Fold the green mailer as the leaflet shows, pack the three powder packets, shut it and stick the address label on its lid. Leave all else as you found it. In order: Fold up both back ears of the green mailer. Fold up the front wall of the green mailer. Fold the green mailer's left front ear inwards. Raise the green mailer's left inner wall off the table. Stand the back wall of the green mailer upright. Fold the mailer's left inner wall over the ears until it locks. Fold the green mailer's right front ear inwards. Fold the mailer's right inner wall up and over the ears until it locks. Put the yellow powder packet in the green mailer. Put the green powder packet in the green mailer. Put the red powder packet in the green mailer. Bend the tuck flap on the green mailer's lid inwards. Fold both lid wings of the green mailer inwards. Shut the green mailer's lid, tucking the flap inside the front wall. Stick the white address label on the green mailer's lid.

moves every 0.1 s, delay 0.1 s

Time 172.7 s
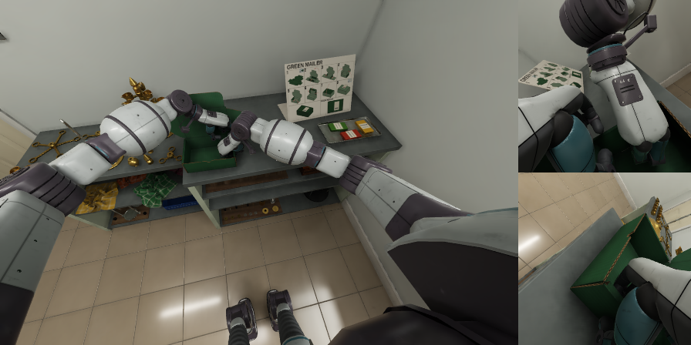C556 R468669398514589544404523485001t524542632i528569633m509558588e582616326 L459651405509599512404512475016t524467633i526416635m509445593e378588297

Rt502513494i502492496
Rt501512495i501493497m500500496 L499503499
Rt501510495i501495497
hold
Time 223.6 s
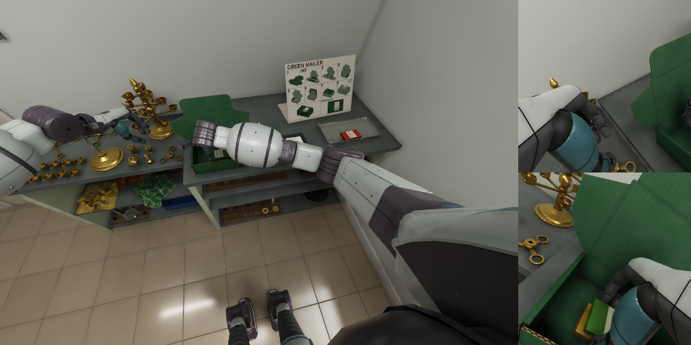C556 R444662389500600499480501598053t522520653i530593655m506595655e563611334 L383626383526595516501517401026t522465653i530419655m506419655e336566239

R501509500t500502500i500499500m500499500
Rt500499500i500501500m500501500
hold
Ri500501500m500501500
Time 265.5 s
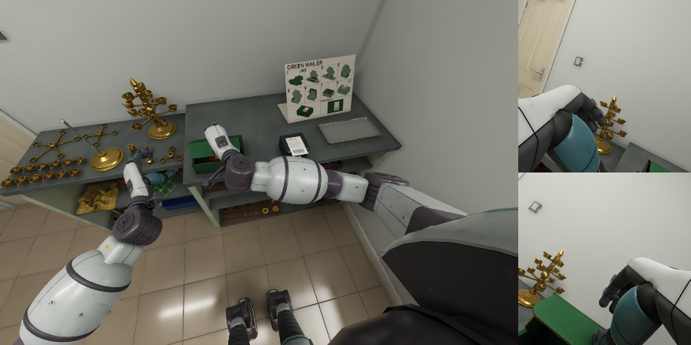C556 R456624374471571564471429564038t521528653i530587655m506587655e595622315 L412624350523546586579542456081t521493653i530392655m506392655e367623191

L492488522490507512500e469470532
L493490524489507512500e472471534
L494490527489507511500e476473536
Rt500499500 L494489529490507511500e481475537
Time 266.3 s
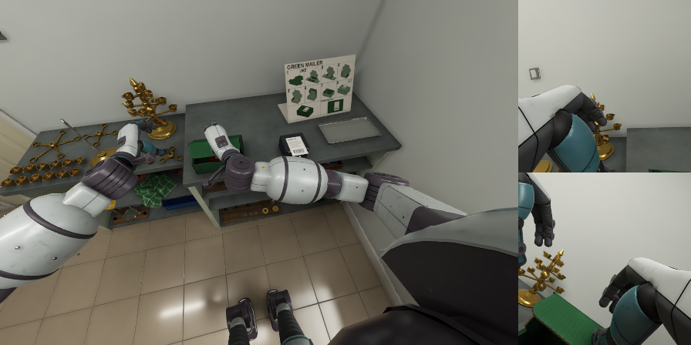C556 R456624374471571564471429564038t521529654i530587655m506587655e595622315 L407618370516576563550549429080t521492653i530392655m506392655e347601221

L499495526493509510500
L499496523494510509500
L500496520495510509500
L499496516497510508500
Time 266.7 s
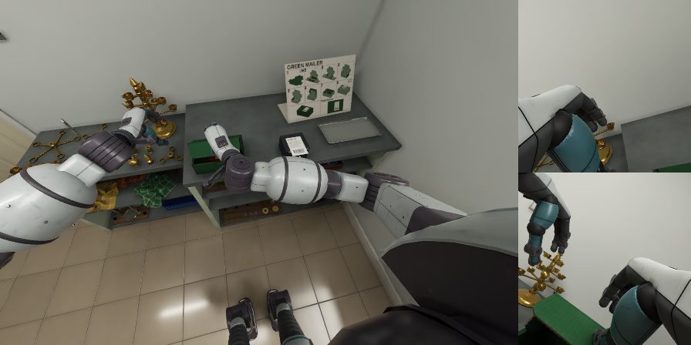C556 R456624374471571564471429564037t521529653i530587655m506587655e595622315 L406616381512585552532546417080t521492653i530392655m506392655e346595234

L500498509498507504500
hold
Rt500499501 L499500500501500500500
hold
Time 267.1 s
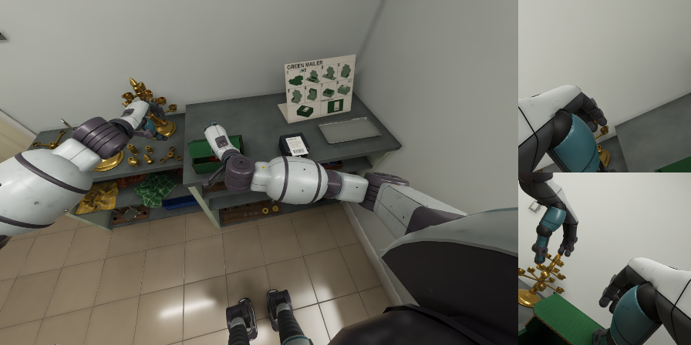C556 R456624374471571564471429564037t521529653i530587655m506587655e595622315 L406615385510587548520545413080t521492653i530392655m506392655e345591238

L500500500500500500500
hold
Rt500498500
L500501501500501501500
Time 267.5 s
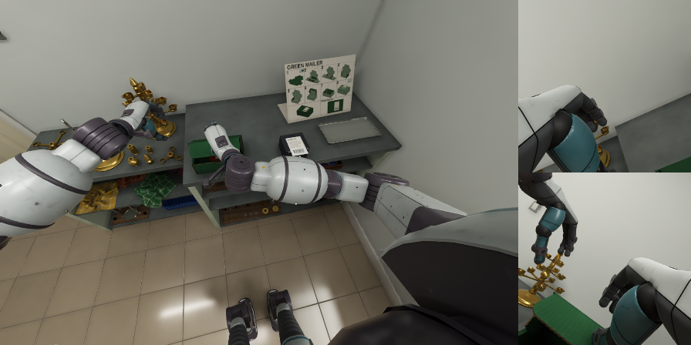C556 R456624374471571564471429564037t521529653i530587655m506587655e595622315 L406615385510587548520546413080t521492653i530392655m506392655e345591238

L500501506499505503500
L501500512499510505500
L501500516499513506500e495482513
L500501516499514506500
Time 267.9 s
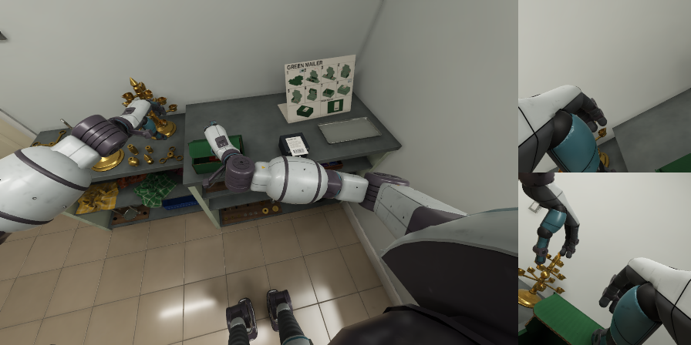C556 R456624374471571564471429564038t521529653i530587655m506587655e595622315 L406615388510588547511546412080t521492653i530392655m506392655e344589240

L501502515499514506500
L502503515500515505500
L503503516501516504500
L503504516501515504500
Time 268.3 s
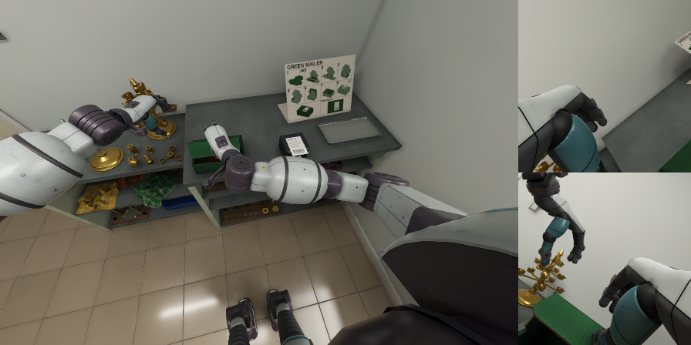C556 R456624374471571564471429564038t522528653i530587655m506587655e595622315 L407616395511589544488545411080t521492653i530392655m506392655e342581246

L505505515500515504500
L506505515500516504500
L506505515501516504500
L507506514501515504500
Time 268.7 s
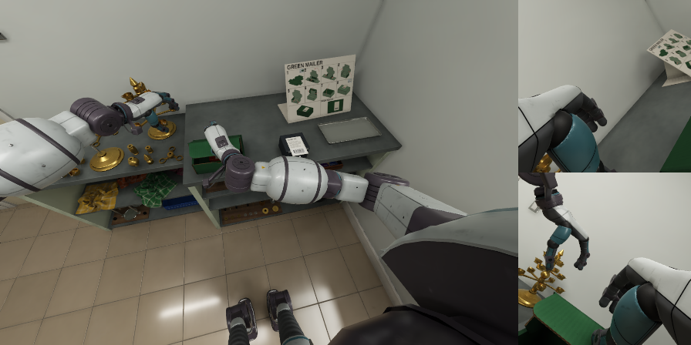C556 R456624374471571564471429564038t522528653i530587655m506587655e595622315 L409618401515590541465544417080t521492653i530392655m506392655e342572255

L509507513501515505500
Rt499500500 L512508513500515505500
L514508513500515506500
L516508512501515506500
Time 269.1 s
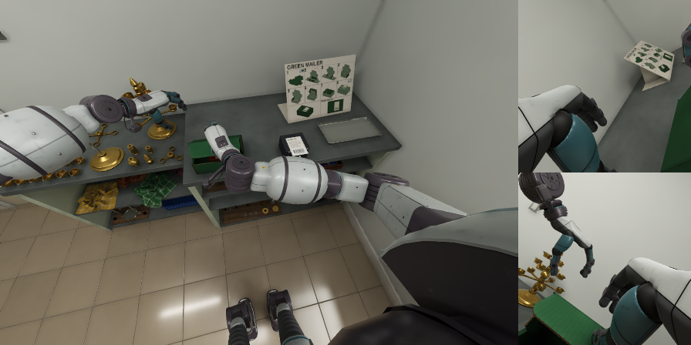C556 R456624374471571564471429564038t521528653i530587655m506587655e595622315 L413621407518590539444542428080t521492653i530392655m506392655e346569264

L520507511501515507500e516509524
L524506511500516508500e518504527
R500500500 L528503511500517508500e520503529
L530504510500517508500e521503530
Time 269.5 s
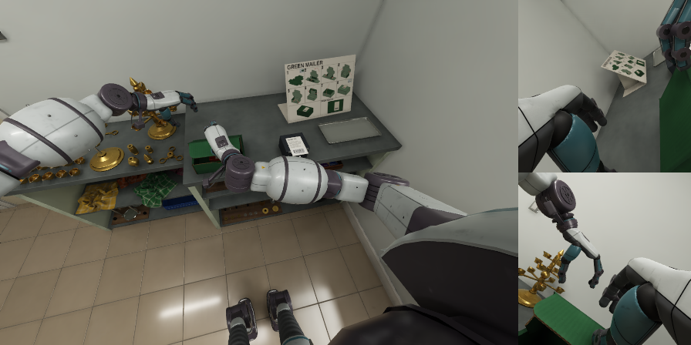C556 R456624374471571564471429564038t521529653i530587655m506587655e595622315 L421624412517592536425536444080t521492653i530392655m506392655e353574275

L531506510501516509500e522502530
Rt500499501 L530507510501515509500e523500529
L527510509500514508500e523501527
Rt501499500 L524516507500513506500e523504524
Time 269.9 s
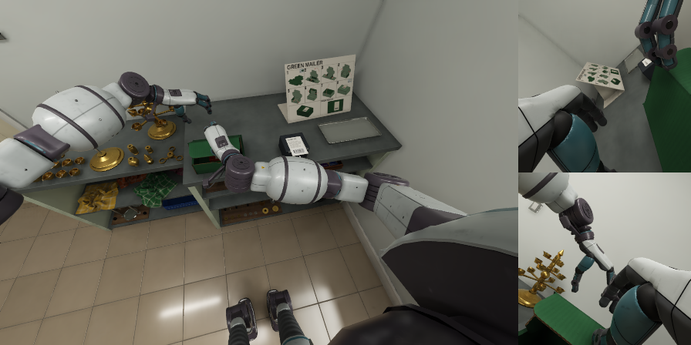C556 R456624374471571564471429564038t521529653i530587655m506587655e595622315 L434627416514593533410526465080t521492653i530392655m506392655e362575287

L519523505500510505500
L514528505500507504500
L508537503
L502541501500501501500
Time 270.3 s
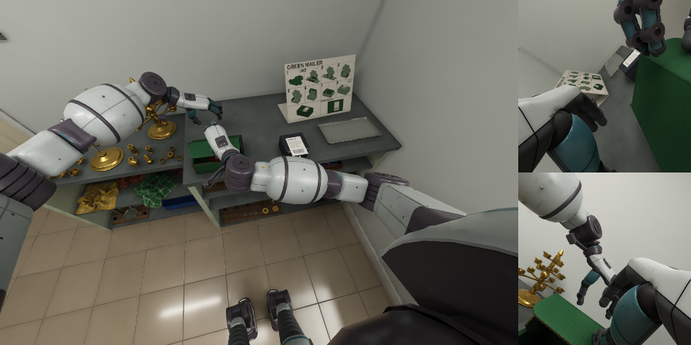C556 R456624374471571564471429564038t521529653i530587655m506587655e595622315 L442636418512594531404519480080t521492653i530392655m506392655e372578296

Rt500498500 L499537501e509516500
L499529501e507511500
L500517500
hold
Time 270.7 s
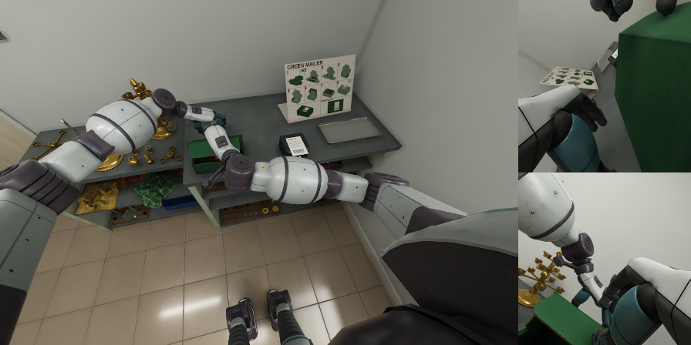C556 R456624374471571564470429564038t521529653i530587655m506587655e595622315 L443651419512594531403518482080t521492653i530392655m506392655e377585296

L500499500
hold
hold
R500500501 L501507497
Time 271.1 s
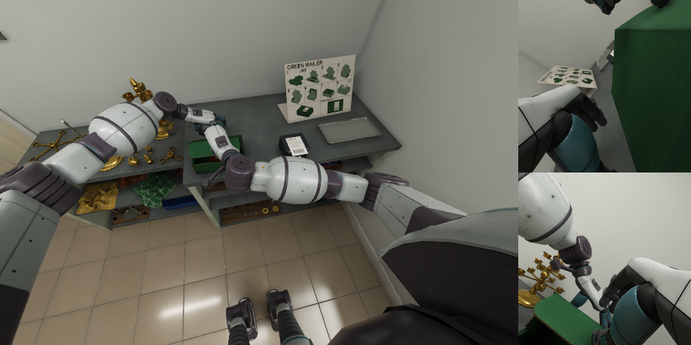C556 R456624374471571564471429564038t522528653i530587655m506587655e595622315 L443653419511594531403518481080t521492653i530392655m506392655e377586296

R501499502t500499501 L502514494
R501499502 L502518492
R501500503 L502516492
R501508504t499500500 L501510495
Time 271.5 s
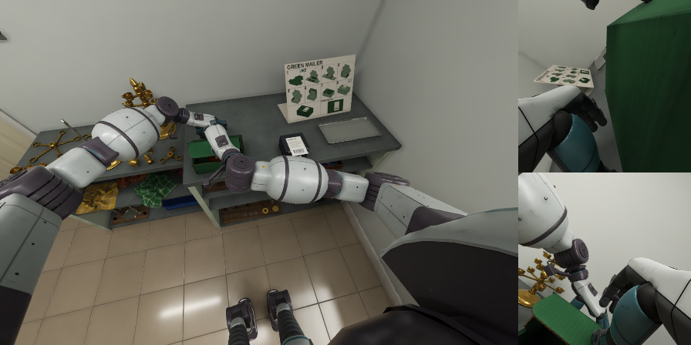C556 R456624375471571564470430564039t522528654i530587655m506587655e595622315 L443658417511594531403518481080t521492653i530392655m506392655e377589295

R500516505
R499520506t499500500
R499520507t499499500e499504496
R499521506e500503497
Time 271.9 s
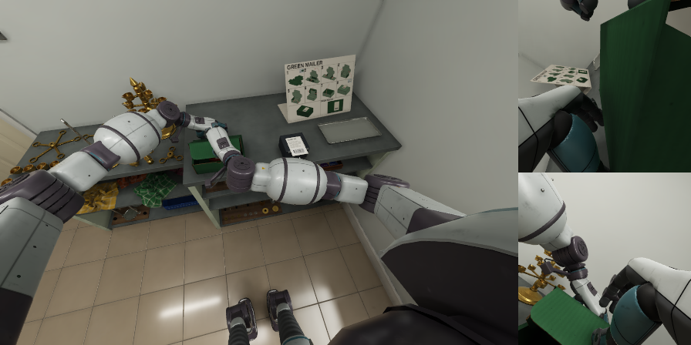C556 R456628376471571564470430565037t522529653i530587655m506587655e595623314 L444660416511594531403518481080t521492653i530392655m506392655e377590294

R499522504e500504495
R500523502e500506493
R501522501e500507493
R501519499499500500500e500505494
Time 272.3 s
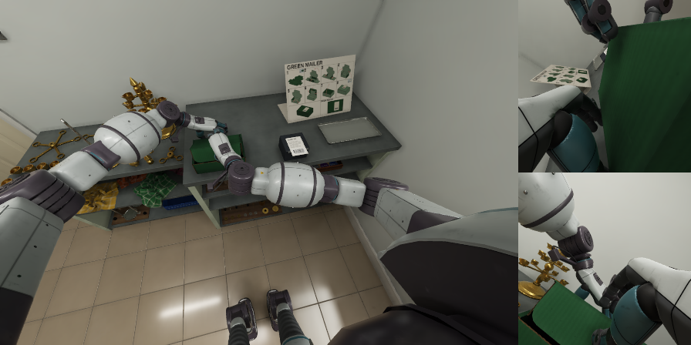C556 R456637378471571564471430565038t521528653i530587655m506587655e595625312 L444660416511594531403518482080t521492653i530392655m506392655e377590294

R503516497497501498500e501502497
R505510495492500496500e502495503 Lt502500500
R507509492487500494500e504492507
R506510492489500495500i499497499e502494505
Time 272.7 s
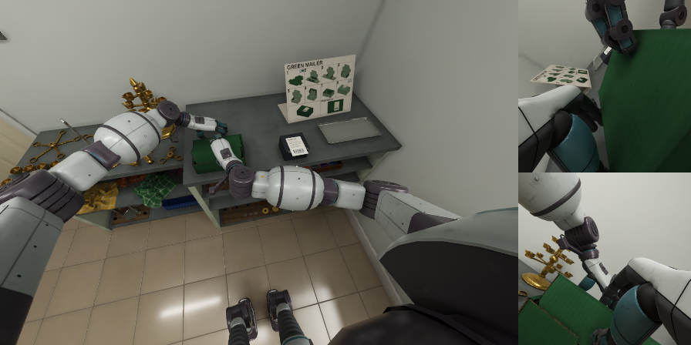C556 R457643376473576560469435569040t521528653i530589655m506588655e596625311 L444660415512594531403518481080t521492653i529392655m506392655e377590294

R503516492493500497500m500499499e501500500
R501520493i499496499e500505495 Lt499500500
R500520495e500506493
R500520497m500497499
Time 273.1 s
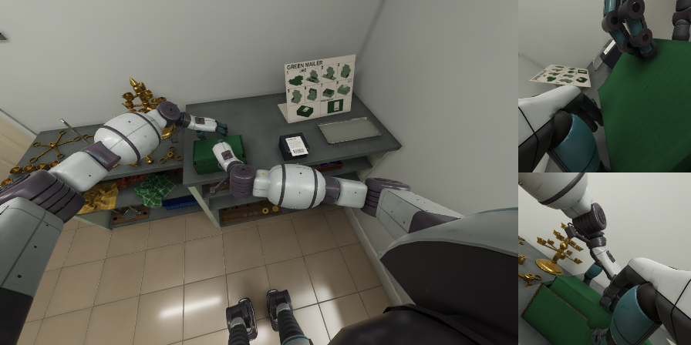C556 R459650372477583551466444576040t521528654i529588654m506589655e596625311 L444660415511594531403518481080t522492653i530392655m506392655e377590294

R500517498 L500500500
R500500496503500501500i501500500
R501484493505500502500i501501501m500496500
R502473492506500503500m500499500e505498500
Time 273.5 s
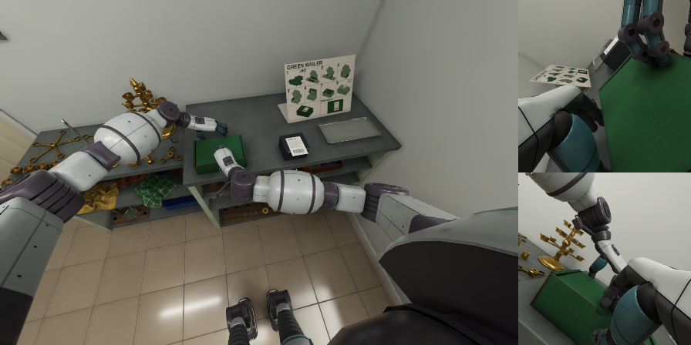C556 R459655371476582552466442575038t521528654i529586654m506587654e596627308 L444660416511594531403518481080t521492653i530392655m506392655e377590294

R502473493506500503500i500501500
R500483495m500501501
Rt500501500
Rm500501500
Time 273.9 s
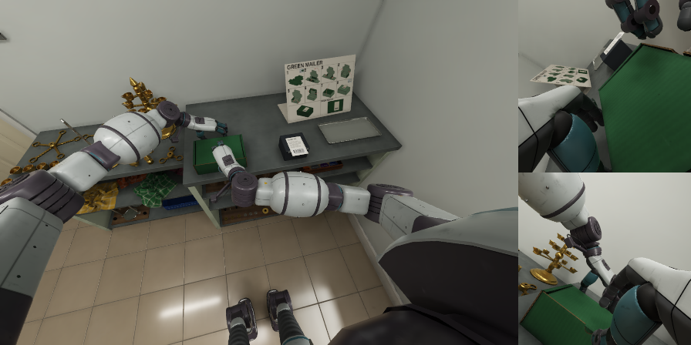C556 R459645368474577558468436570038t521528654i530587654m506586654e598626308 L444660415511594531403518481080t521492653i530392655m506392655e377590294

hold
R502500500t500503500i500499501m500497500 L500498500t500499500m500502500
R511500499501501500500t500506500i500496500m500495500 L500487502t500495500i500503500m500505500
R522499498503501501500i500495500m500495500 L500474504e494485503
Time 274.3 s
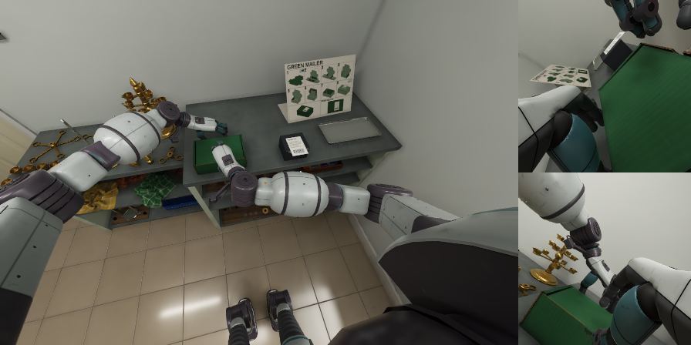C556 R460644368474577558468436570037t521529654i530587655m506587654e598626307 L444660415511594531403518481080t521492653i530392655m506392655e377590294

R534498496504502502500t500503499i500497499m500499499e531491487 L500462505500499500500t500496500i500503500m500505500e491479503
R543496495505503502500t500506498i500496499m500499499e538488484 L501457505500497500500t500496500i500504500m500505500e490477503
R548495494505503501500t500500499i500501500m500501500e542485481 L502463502497495500500t500496500m500505500e491478503
R549493493506503501500t500502500i500499500m500499500e543483479 L503474497493493500500t500496500i500504500m500505500e493480503
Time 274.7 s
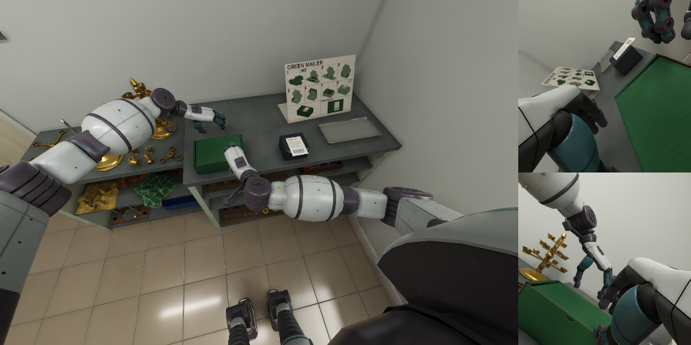C556 R473643367474573563472432567026t521536653i530582654m506583654e611623302 L444645417511594532404518479070t521487653i529396655m506399655e373582295

R550492492506503502500t500504500i500497500m500498500e543480478 L504484492490491500500t500496500i500504500m500505500e494482503
R551492491506504502500t501507499i500495499m500497500e542477478 L505491489487490499500t500496500i500504500m500506500e495483503
R551492491506504502500t501506499i500496499e541474478 L506496486486489499500t500496500i500505500m500506500
R551492492506503502500t500495501i500502501m500500501e540470478 L506498485486489500500t500496500i500505500m500506500
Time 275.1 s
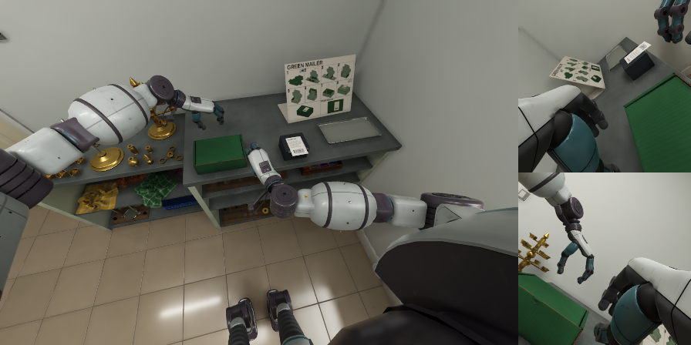C556 R495639363475567570477425562019t522540652i530579654m506581654e630614293 L445638414507598519407514465059t521482653i529401655m506405655e370574296

R551492493506503502500e537468479 L505498487488490500500t500496500i500506500m500506500
R550493493506504501500e534467480 L503498491490492500500t500496500i500506500m500506500
R548495493505504501500e530467482 L502498496t500496500i500506500m500506500
R546496495505504502500e526467484 Lt500496500i500506500m500506500
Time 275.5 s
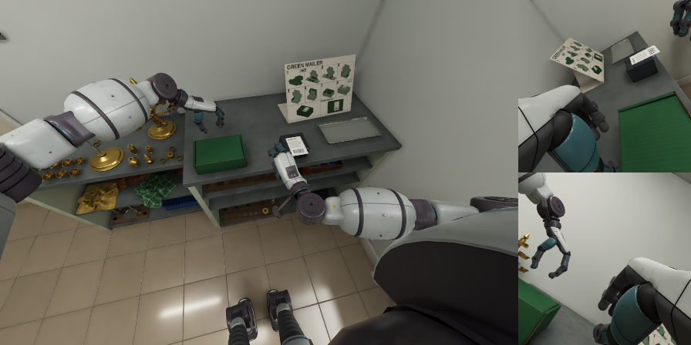C556 R517636360477560577482420557024t522536653i530581655m506581655e646600283 L447637408505600502414506449047t522477653i529407655m506413655e369569297

R543499497505503502500e522470487 Lt500496500i500506500m500506500
R540499499505503501500e518472489 L499499500500500500500t500495500i500507500m500506500
R536503500504503501500e513478491 Lt500495500i501507500m500506500
R532505503504503501500e510482494 Lt500495500i501507500m500506500
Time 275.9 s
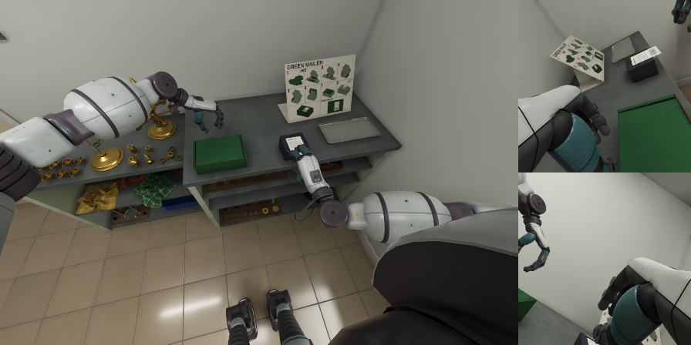C556 R536634358479553582486415552025t522535653i530581655m506581655e656586277 L447637407505600501414505449035t522473653i529415655m506420655e369569297

R527510505504503501500 Lt500495500i500507500m500506500
R522512508503502501500 Lt500495500i500507500m500506500
R517517511502502500500 L500500501t500495500i500507500m500506500
R511521514 Lt499494500i500507500m500506500
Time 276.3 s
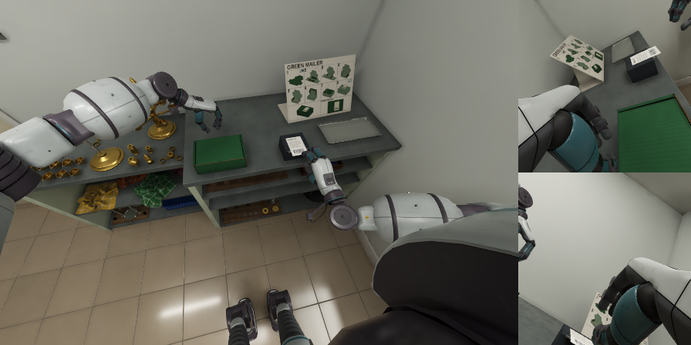C556 R548637360480548585489412547025t522535653i530581655m506581655e660580275 L447636407505600501414505449021t522467653i530424655m506428655e369568297

R504525517501501500500 Lt499494500i500507500m500506500
R499527520 Lt500494499i500507499
R496526518 Lt500494499i500506499m500502499
R496521515 Lt500494500
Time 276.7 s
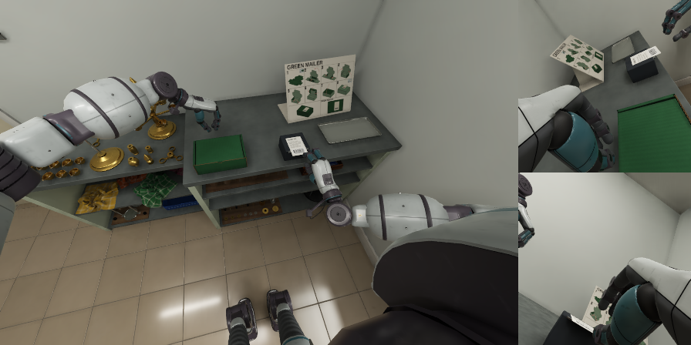C556 R551648368481547586490412546025t522535653i530581655m506581655e656587276 L447636407505600501414505449006t521460653i530433655m506435655e369568298

R498511508
Lt500496500
Lt500495500
Lt500495500
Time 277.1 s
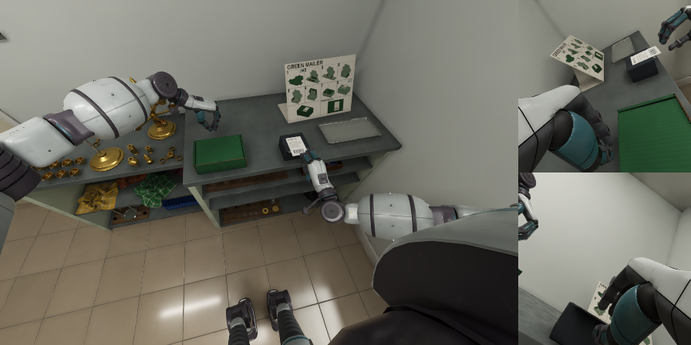C556 R550653372481547586490412546025t522535653i530581655m506581655e654592276 L447636407505600501414505449000t521454653i530436654m506436654e369568297

R499501501t500501500i500498500m500498500 Lt500497500
R498501508t500503499i500497499m500498499 Lt500496499i500503499m500501500
R496501514t500501500i500499500m500499500 Lt501493497i500505498m500503499
R495501517e493505508 Lt501494497m500502499
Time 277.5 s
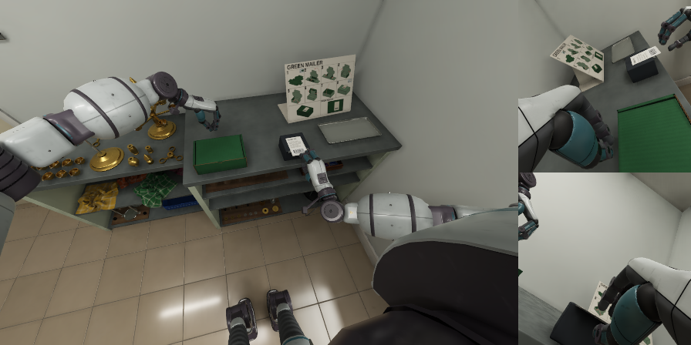C556 R549654373481547586490412546023t522536653i530579655m506579655e653593277 L447637407505600501414505449000t521451654i530435655m506436654e369568298

R494502517i500499500m500499500e493506509 Lt500498499i499503499m500501500
R495502517500501500500t500503500i500495500m500495500e493507508 Lm500499500
R495502515t500504500
R497499510t500504500i500495500m500495500 Li500502499
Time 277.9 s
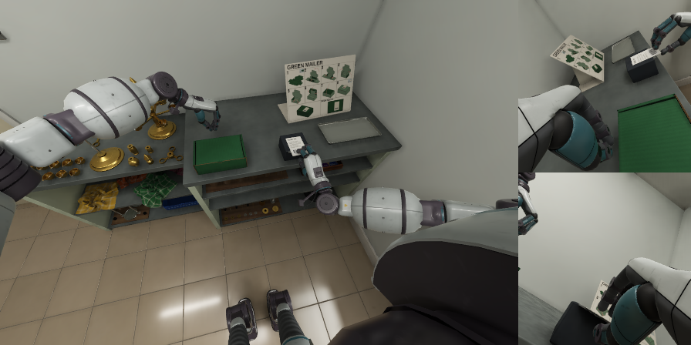C556 R547655380482547586490412546020t522537653i530578655m506578654e650596280 L447637407505600501414505449000t521451653i530436654m506437654e369569297

Rt500504500i500495500m500495500
R500500500t500504500i500495500m500495500
Rt500504500i500495500m500495500
Rt500504500i500494500m500495500
